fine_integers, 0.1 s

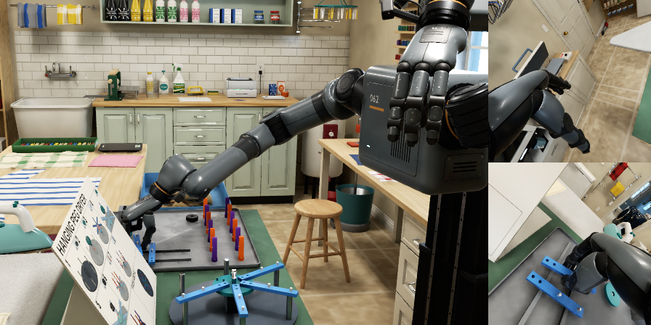R 635 -337 44, 2 -1 -100, 99 -11 2, 11, tips 16 32 123, 25 59 125, 6 60 124, -13 40 61. L 362 397 479, -1 0 -100, -73 -69 0, 96, tips 17 13 122, 29 -106 123, 6 -107 125, -18 -107 121. Base. Camera 808 1005 605, -32 -92 -24, -95 32 2
63512,-33680,4433,23228,20819,45,1077,1602,3217,12331,2455,5880,12512,560,6010,12371,-1321,4014,6146,36175,39670,47947,28829,-12420,-93,9600,1692,1267,12195,2906,-10599,12348,560,-10691,12459,-1799,-10700,12100,0,0,0

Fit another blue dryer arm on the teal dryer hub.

60614,-31541,7518,22012,22104,64,0,1885,5188,11660,2366,4779,12136,560,5306,12050,-1318,4013,5952,36107,39696,47958,28831,-12422,-84,9600,1692,1268,12195,2906,-10598,12349,560,-10691,12459,-1799,-10700,12100,5,-1,0
